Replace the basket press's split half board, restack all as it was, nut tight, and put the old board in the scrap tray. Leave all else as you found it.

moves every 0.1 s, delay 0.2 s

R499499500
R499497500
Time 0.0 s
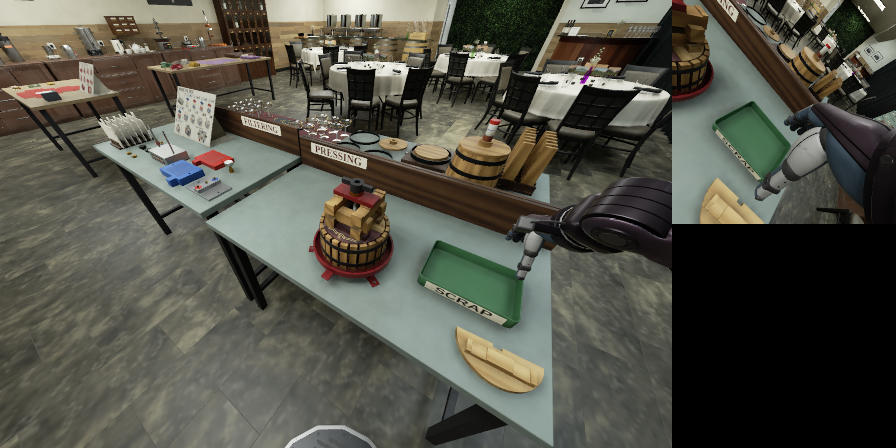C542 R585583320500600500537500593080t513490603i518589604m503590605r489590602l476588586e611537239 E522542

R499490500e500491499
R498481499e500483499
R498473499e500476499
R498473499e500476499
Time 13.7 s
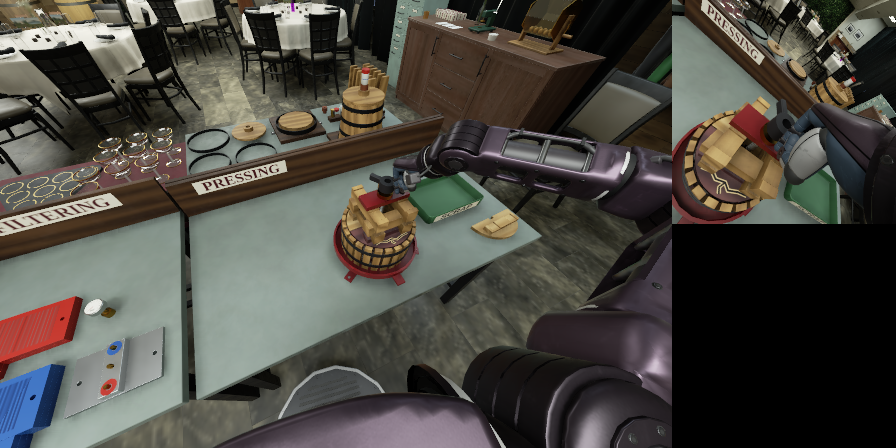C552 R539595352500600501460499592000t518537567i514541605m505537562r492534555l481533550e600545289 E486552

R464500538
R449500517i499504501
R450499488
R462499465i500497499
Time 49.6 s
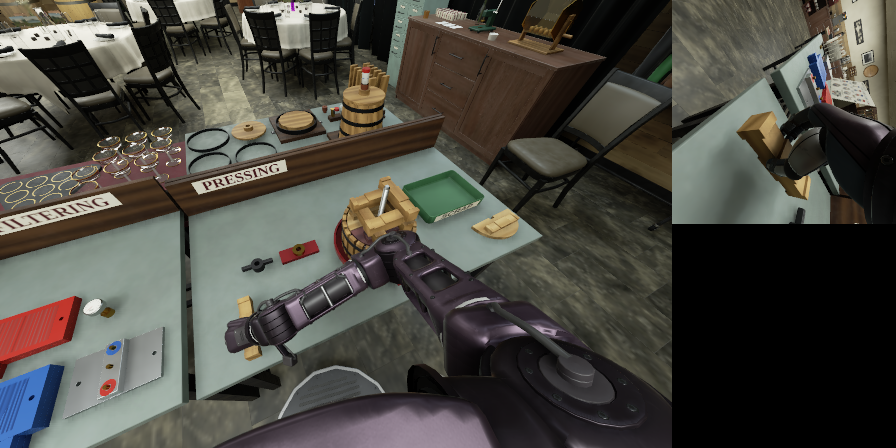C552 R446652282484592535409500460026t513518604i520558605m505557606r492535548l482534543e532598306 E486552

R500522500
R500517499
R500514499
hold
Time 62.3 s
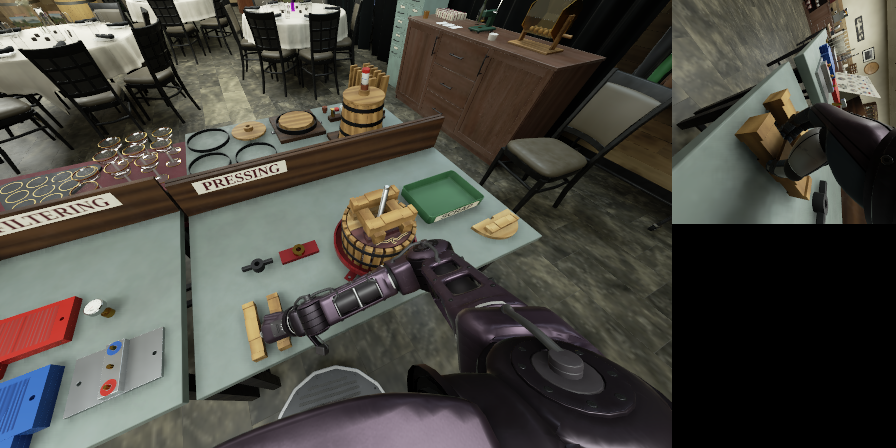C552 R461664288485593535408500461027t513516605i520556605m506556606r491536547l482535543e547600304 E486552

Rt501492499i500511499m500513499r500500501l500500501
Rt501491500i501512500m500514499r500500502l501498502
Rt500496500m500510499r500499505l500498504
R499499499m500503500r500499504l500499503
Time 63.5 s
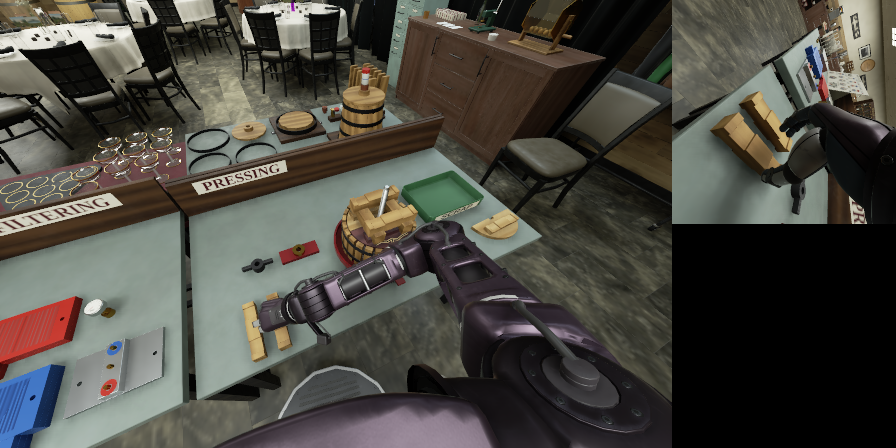C552 R464645294486593534406498466056t513505605i520573605m506574605r492534554l482534549e555589311 E486552

R525469543492520503500l501499501
R523472541492520503500e529474499
R522475539493520503500e525477498
R521477538493520503500
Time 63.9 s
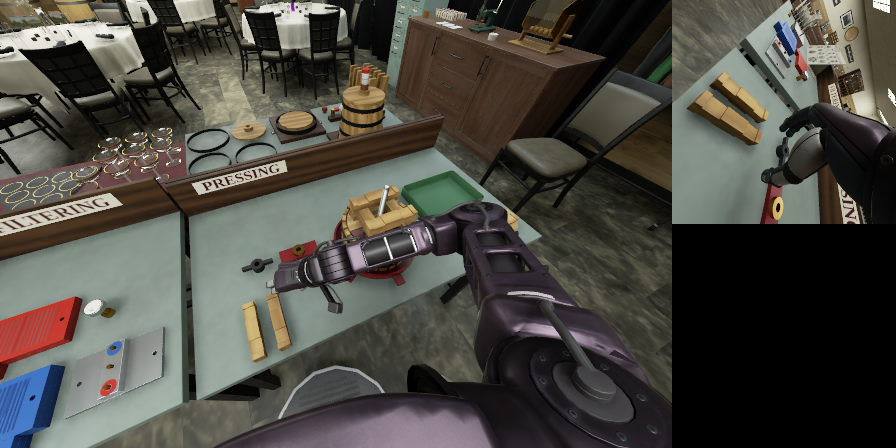C552 R472633308489595529401493487056t513505605i520573605m506574605r492534556l482534549e564581311 E486552

R521478537493520503500
R520478536492520503500
R520480536492520503500
R521480536492521503500
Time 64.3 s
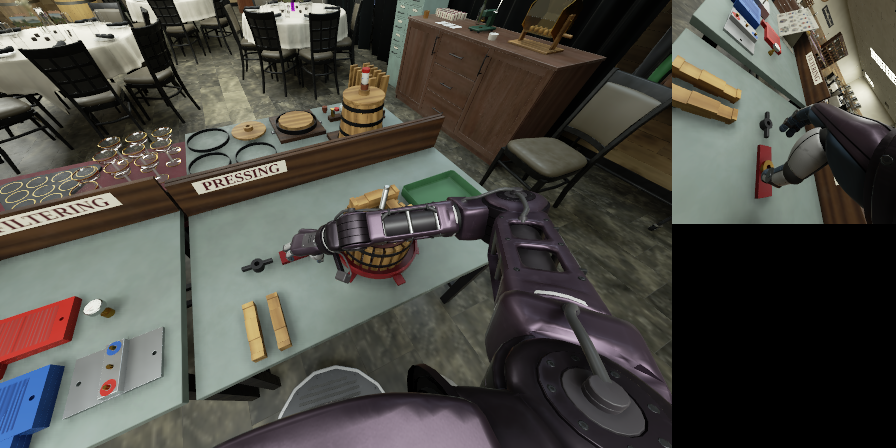C552 R482623324492598520402488517056t513505605i520573605m506574605r492534556l482533550e575571310 E486552

R521481535493521502500
R521480535493520502500
R521481536493520503500
R522480537493520503500
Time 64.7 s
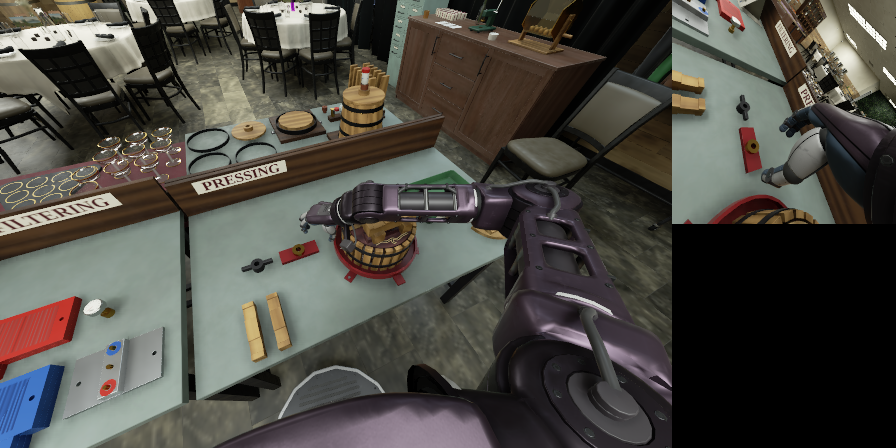C552 R489617336493599513410488541056t513505605i520573605m506574605r492534556l482533550e579568308 E486552

R523480537492520503500
R524480537492520503500
R527479539493520503500e503486500
R530479540493520503500
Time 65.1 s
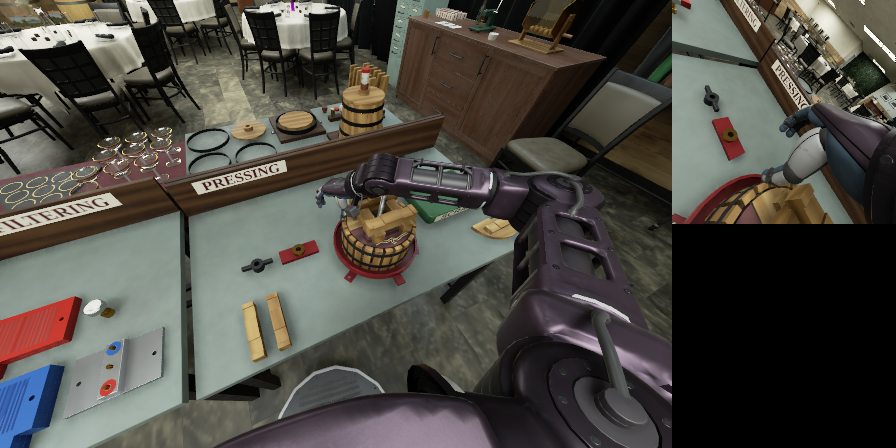C552 R499609352491600504426491567056t513505605i520573605m506574605r492534556l482533550e581562307 E486552

R536479540493520503500
R541480538493519503500
R546487530494516502500
R548495519496513501500
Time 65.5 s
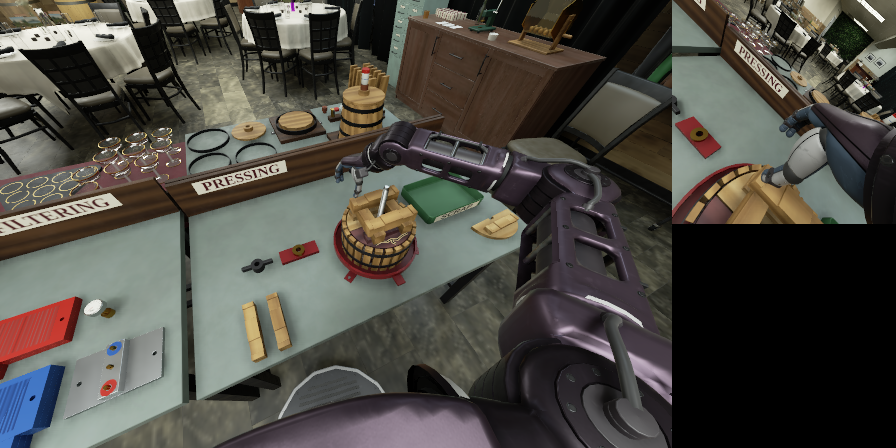C552 R511601367487599496446496584056t513505605i520573605m506574605r492534556l482533550e583558307 E486552

R543510505497509501500
R535522493499504500500
R521529490
R509529493
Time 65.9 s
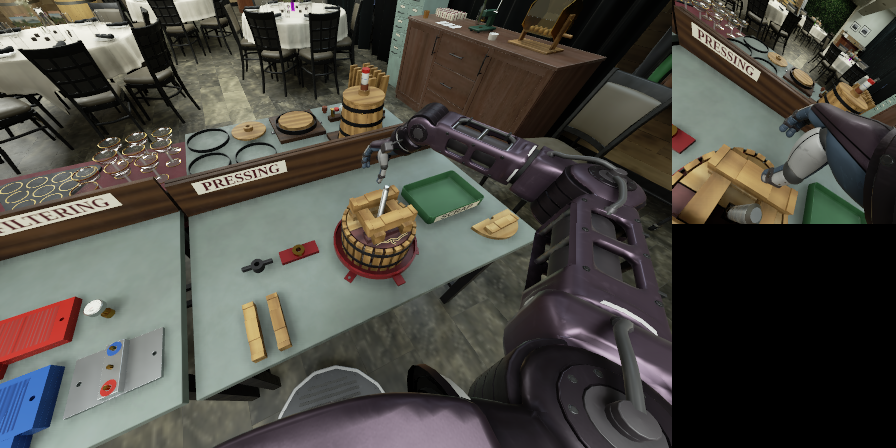C552 R528601373483598493460500592056t513505605i520573605m506574605r492534556l482533550e588559302 E486552

R501520498
R499510499
R499502499
hold
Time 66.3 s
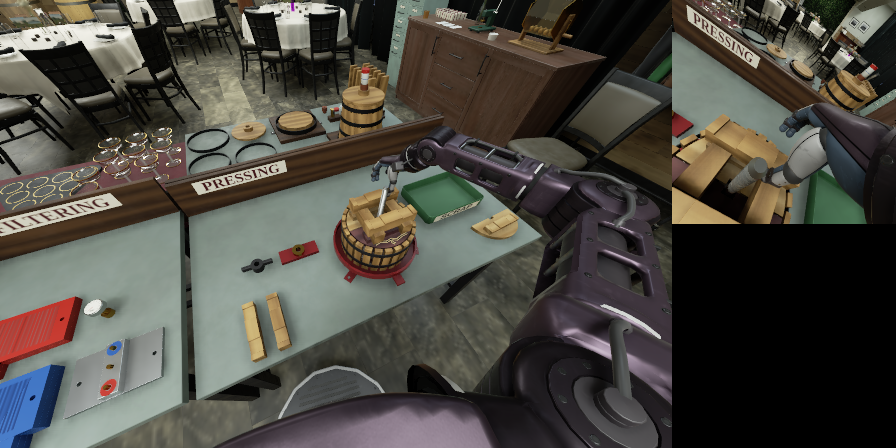C552 R532611371484598493460500592056t513505605i520573605m506574605r492534556l482533550e590562300 E486552

hold
hold
hold
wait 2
R499498499
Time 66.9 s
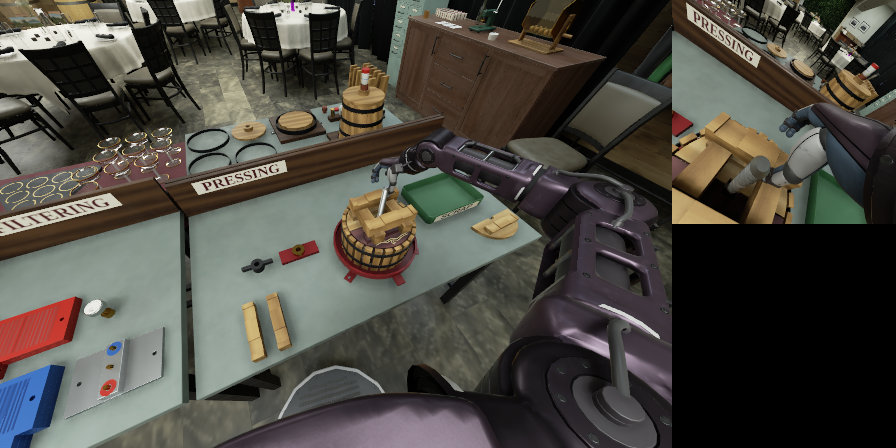C552 R532611371484598493460500592056t513505605i520573605m506574605r492534556l482533550e590562300 E486552

hold
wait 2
R500509499t500505500i500495500m499495500
R501517499e500504499
R501522499i500495500m500495500e499505500
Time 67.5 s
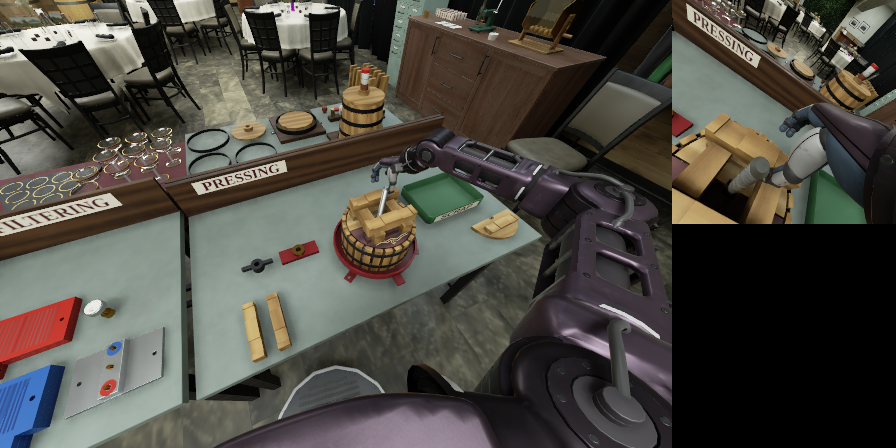C552 R532611371484598493460500592056t513505605i520573605m506574605r492534556l482533550e590562300 E486552

R500518499t500504500i500495500m500495500
R499511499t500504500i500495500m500495500
Rt500504500i500495500m500495500
Rt500504500i500495500m500495500
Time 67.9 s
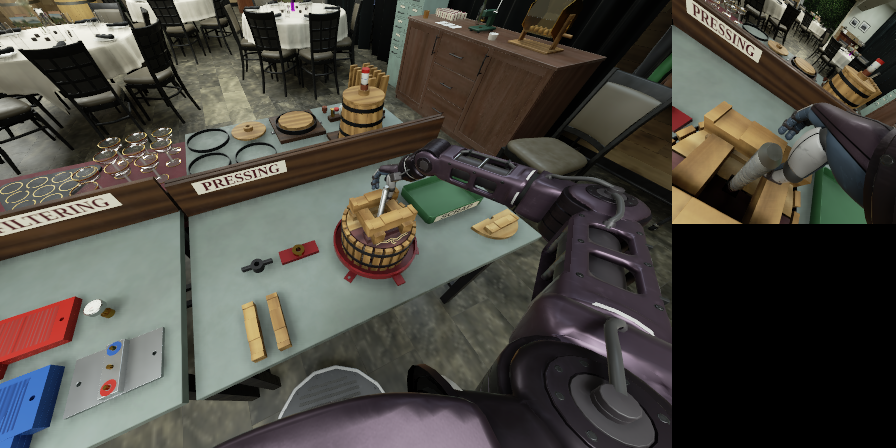C552 R532618371484598493460500592044t513511605i520567605m505567605r492534556l482533550e589563301 E486552

Rt500504500i500495500m500495500
Rt500504500i500495500m500495500
Rt500504500i500495500m500495500
Rt500505500i500495500m500495500
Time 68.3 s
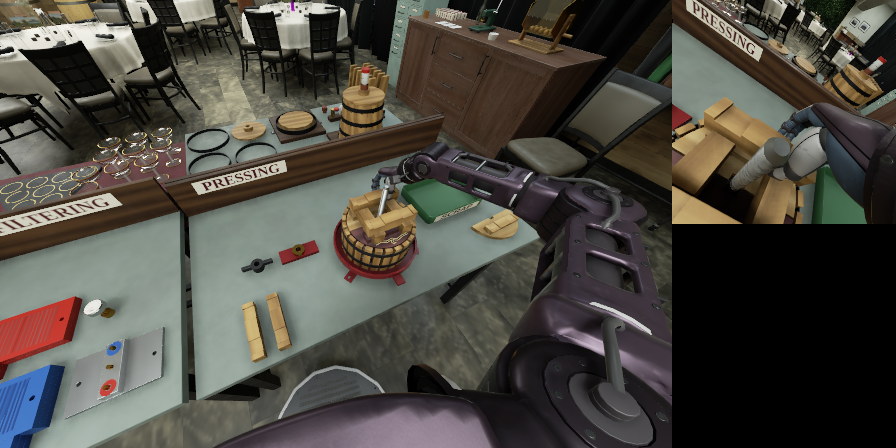C552 R532619371484598493460500592034t513515605i520561605m505562605r492534556l482533550e589564301 E486552

Rt499500500i500499500m500497500
Rt500509498i499496499m500497499r500500499l500500499
Rt501519496i499492498m500493497r500500497l500500498
Rt502526492i499488496m500489495
Rl501500498
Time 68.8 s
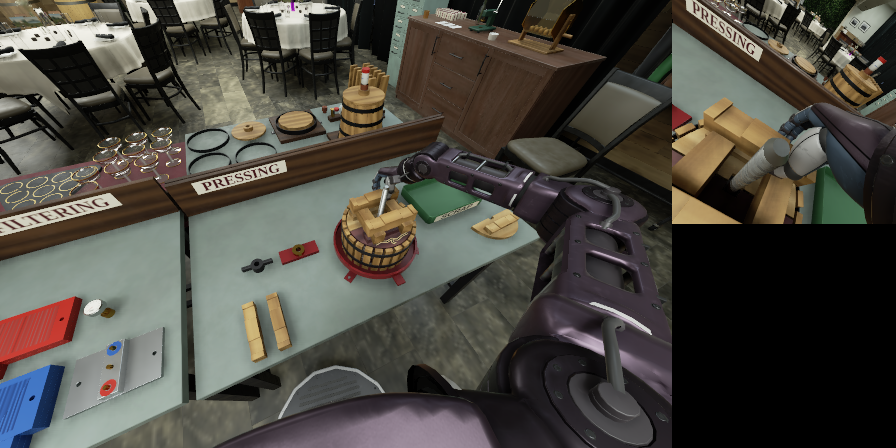C552 R532619371484598493460500592028t513517605i520558606m505558606r492534555l482533550e589564301 E486552

Rt502525492i498486496m499487495r500500498l501500498
R499493499r500500498
R499483499r500500498l500500498
R497472499
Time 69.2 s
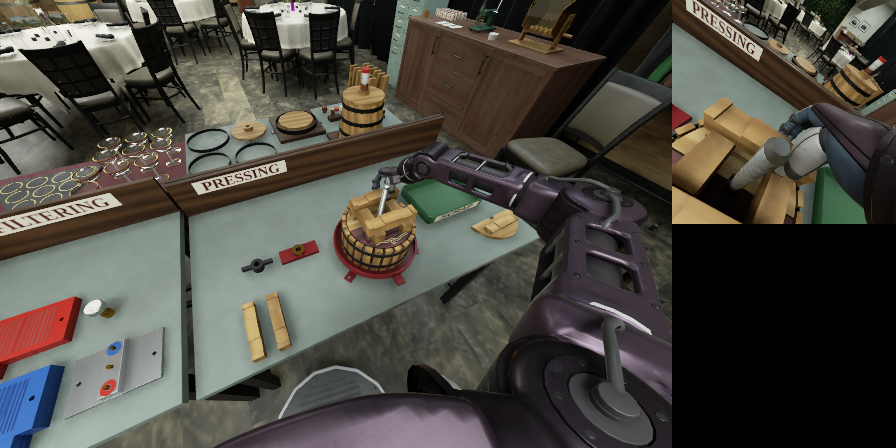C552 R532619371484598493460500592026t513518604i520557605m506558605r492534552l483533547e589564301 E486552

R492464499t503525492r500500498l500500498
R479464497
R464469494
R452482487m500488496r500501498l500501498
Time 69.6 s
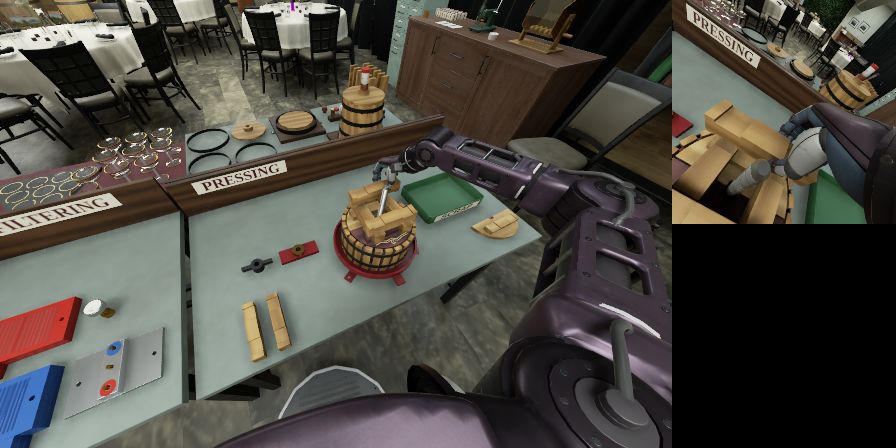C552 R529607371484598493460500592026t513518605i519557605m505557605r492534550l482533545e589560302 E486552

R446496481500500501500e482499515
R446509475
R449519472
R451524471499500501500t502525492r499501499l500501500
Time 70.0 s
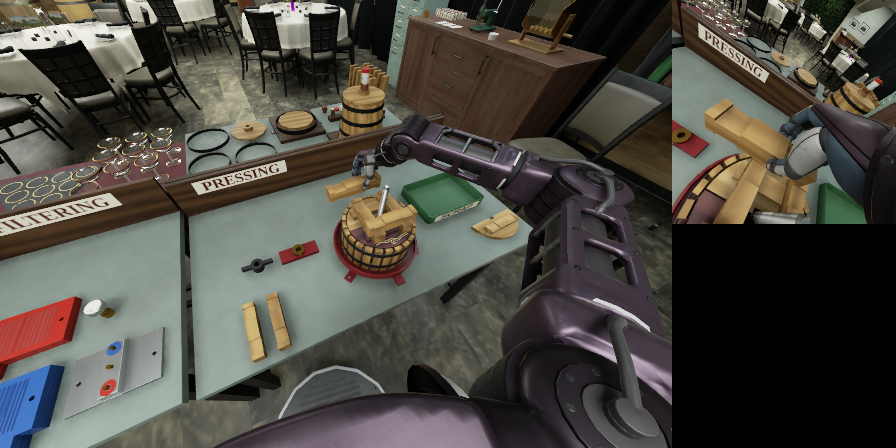C552 R511604365484598493460500592026t513518605i519557605m505557605r492535548l482534543e582559307 E486552

R453527471
R453529470
R454530470500499501500
R455530470e470523508
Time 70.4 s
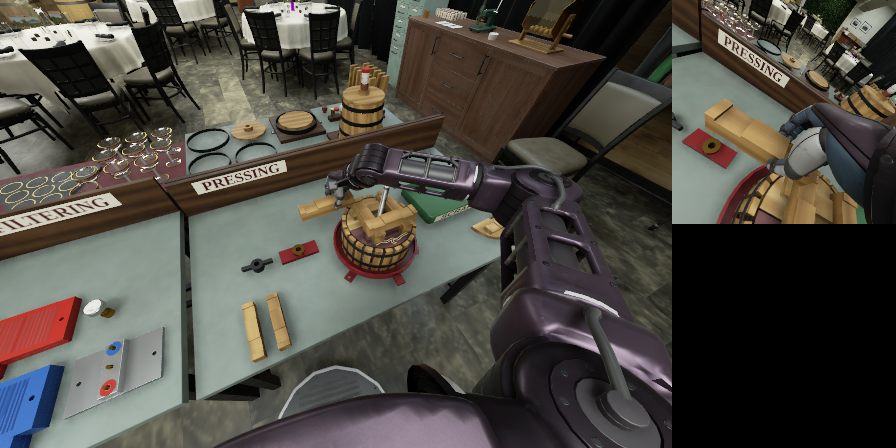C552 R493614355483598492460500592026t513518605i519557605m506557605r491535547l482535543e573566312 E486552

R455531470500500501500e467524507
R455531471e464525505
R454530471500500501500e462526503
R454530472500500501500
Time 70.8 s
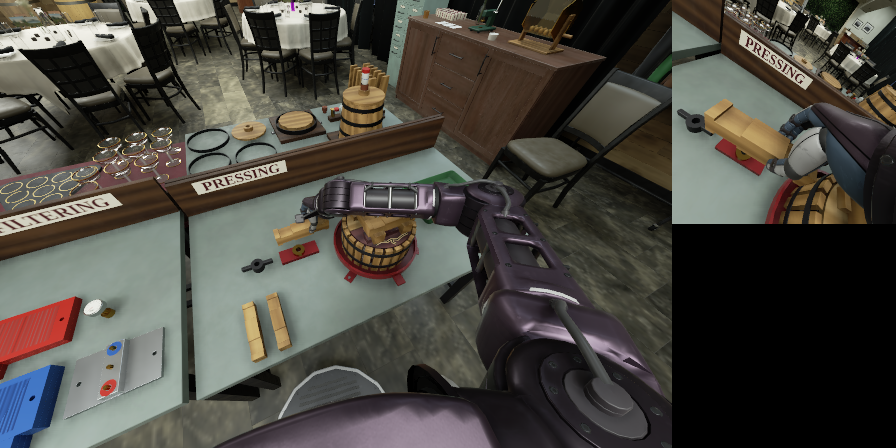C552 R476626344482598492460500592026t513518605i520557605m506557605r491535547l482535543e560576314 E486552

R454530471
R454530472500500501500
R454529471
R454529471500500501500e455523488
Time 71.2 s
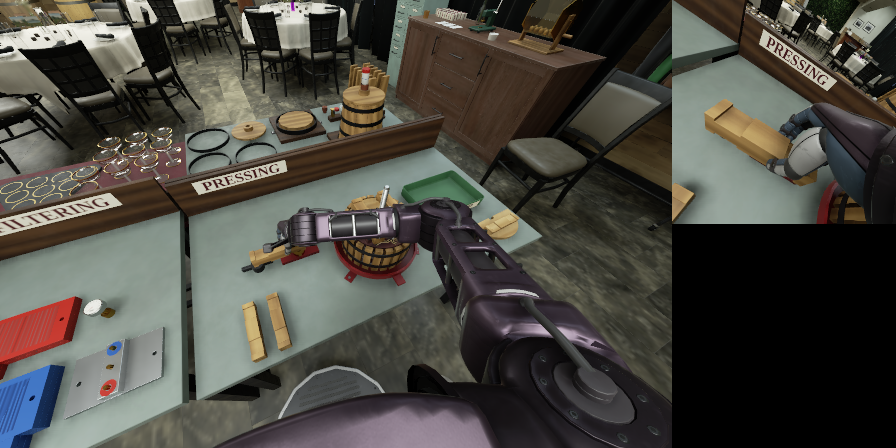C552 R461636335481598492460500592026t513518605i520557605m506557605r491535547l482535543e549584314 E486552

R455529470e455521486
R461525473e460517485
R469520478
R480513486
